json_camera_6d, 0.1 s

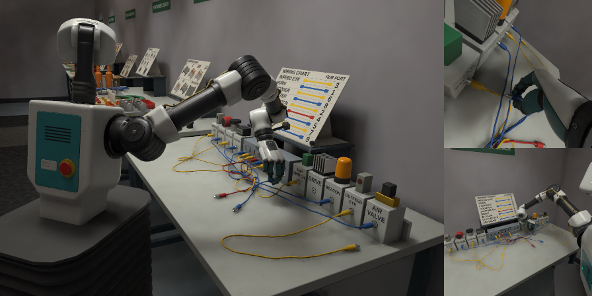R 182 110 1193, -4 96 29, 37 29 -88, 8, tips 10 34 124, 23 56 125, 8 59 127, -10 43 56, -22 42 51. Base. Camera 522, 3 -96 -29
{"arm": {"position": [0.182, 0.110, 1.193], "rotation": [0.928, -0.069, 0.365, 0.369, 0.286, -0.884], "gripper": 0.008, "thumb": [0.010, 0.034, 0.124], "index": [0.023, 0.056, 0.125], "middle": [0.008, 0.059, 0.127], "ring": [-0.010, 0.043, 0.056], "little": [-0.022, 0.042, 0.051]}, "base": [0.000, 0.000, 0.000]}

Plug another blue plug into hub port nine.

{"arm": {"position": [0.181, 0.110, 1.198], "rotation": [0.928, -0.068, 0.366, 0.370, 0.282, -0.885], "gripper": 0.000, "thumb": [0.014, 0.056, 0.116], "index": [0.021, 0.047, 0.122], "middle": [0.005, 0.045, 0.120], "ring": [-0.010, 0.043, 0.056], "little": [-0.022, 0.042, 0.051]}, "base": [0.029, 0.007, 0.066]}
